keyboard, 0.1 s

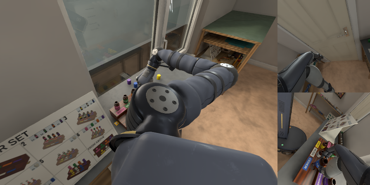R 40 505 491, 0 100 0, -70 0 -72, 22, tips 15 28 124, 24 66 125, 6 65 125, -10 43 56, -22 41 51. L -452 149 -305, 0 100 0, 97 0 -22, 96, tips 15 12 123, 21 -106 124, 4 -106 125, -13 -107 122, -28 -104 102. Base. Head -77 46. Camera 624, 0 72 69, 100 0 0

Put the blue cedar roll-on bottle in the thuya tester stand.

R> f4 x14
